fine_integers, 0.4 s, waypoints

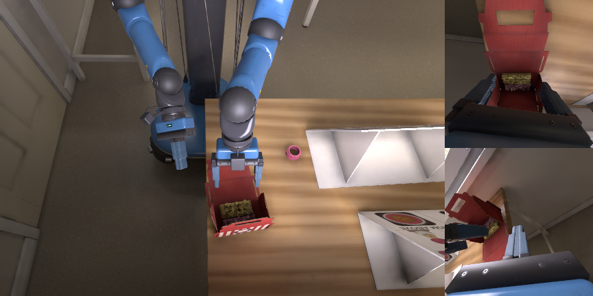R 533 -49 50, 86 17 -48, -11 -86 -50, 0. L 586 97 75, 42 7 -90, 0 100 8, 92. Base. Camera 819 20 746, -44 6 -90, 1 100 6
53340,-4898,4953,-23587,4851,-13100,0,58609,9726,7469,275,27017,1122,9200,0,0,0

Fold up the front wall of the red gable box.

52987,-2223,4126,-22446,4581,-14088,0,58514,12708,10482,10674,25201,3500,3231,14,8,0
